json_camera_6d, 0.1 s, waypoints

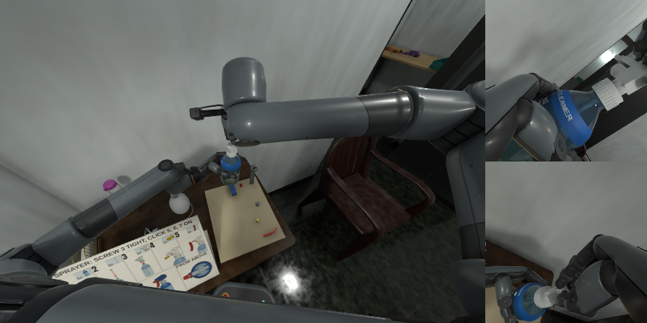R -35 -74 484, 1 65 76, -21 -74 64, 7, tips 13 33 124, 24 52 124, 6 61 124, -13 51 121. L -24 14 590, 98 16 -10, -19 72 -66, 59, tips 9 -3 124, 26 -79 124, 6 -78 125, -16 -81 121. Base. Head 6 49. Camera 803, 0 -66 -75
{"right": {"position": [-0.035, -0.074, 0.484], "rotation": [-0.977, 0.166, -0.133, -0.213, -0.742, 0.636], "gripper": 0.007, "thumb": [0.013, 0.033, 0.124], "index": [0.024, 0.052, 0.124], "middle": [0.006, 0.061, 0.124], "ring": [-0.013, 0.051, 0.121]}, "left": {"position": [-0.024, 0.014, 0.590], "rotation": [0.031, -0.671, -0.741, -0.190, 0.724, -0.663], "gripper": 0.059, "thumb": [0.009, -0.003, 0.124], "index": [0.026, -0.079, 0.124], "middle": [0.006, -0.078, 0.125], "ring": [-0.016, -0.081, 0.121]}, "base": [0.000, 0.000, 0.000], "head": [0.100, 0.849]}

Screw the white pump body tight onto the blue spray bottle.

{"right": {"position": [-0.035, -0.063, 0.490], "rotation": [-0.939, -0.237, 0.249, 0.342, -0.712, 0.614], "gripper": 0.001, "thumb": [0.020, 0.059, 0.115], "index": [0.023, 0.041, 0.119], "middle": [0.006, 0.054, 0.122], "ring": [-0.013, 0.051, 0.121]}, "left": {"position": [-0.025, 0.010, 0.588], "rotation": [0.028, -0.666, -0.746, -0.018, 0.746, -0.666], "gripper": 0.044, "thumb": [0.018, -0.029, 0.125], "index": [0.025, -0.061, 0.122], "middle": [0.006, -0.068, 0.122], "ring": [-0.017, -0.076, 0.121]}, "base": [0.000, 0.000, 0.000], "head": [0.116, 0.837]}
